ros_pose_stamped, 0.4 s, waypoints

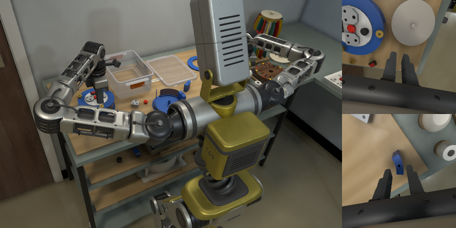R 398 -399 909, 0 0 -100, -35 -94 0, 29. L 372 311 983, 0 0 -100, -100 -2 0, 12. Base. Camera -514 495 1705, 65 -37 -66, -44 -89 7
right_pose: {position: {x: 0.3981, y: -0.3985, z: 0.9092}, orientation: {x: 0.984, y: -0.180, z: 0.000, w: 0.000}}
right_gripper: {position: 0.0289}
left_pose: {position: {x: 0.3716, y: 0.3106, z: 0.9825}, orientation: {x: 0.713, y: -0.701, z: 0.002, w: 0.000}}
left_gripper: {position: 0.0118}
base: {forward: 0.0000, left: 0.0000, turn_left: 0.000}

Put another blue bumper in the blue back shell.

right_pose: {position: {x: 0.3982, y: -0.3994, z: 0.8697}, orientation: {x: 0.984, y: -0.179, z: 0.001, w: 0.001}}
left_pose: {position: {x: 0.3717, y: 0.3106, z: 0.9824}, orientation: {x: 0.713, y: -0.701, z: 0.002, w: 0.000}}
